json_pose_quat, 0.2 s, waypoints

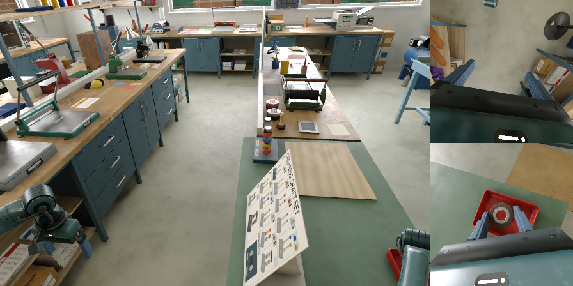R 539 -751 78, 30 -50 -81, -86 -51 -1, 51. L 412 284 161, 0 0 -100, 0 100 0, 110. Base. Camera 29 -222 807, 83 13 -54, 13 -99 -4
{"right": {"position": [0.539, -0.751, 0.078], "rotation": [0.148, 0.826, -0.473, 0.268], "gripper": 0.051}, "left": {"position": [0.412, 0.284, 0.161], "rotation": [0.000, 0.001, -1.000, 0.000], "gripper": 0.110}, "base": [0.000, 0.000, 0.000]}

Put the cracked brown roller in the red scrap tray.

{"right": {"position": [0.538, -0.751, 0.053], "rotation": [0.149, 0.826, -0.474, 0.267], "gripper": 0.039}}
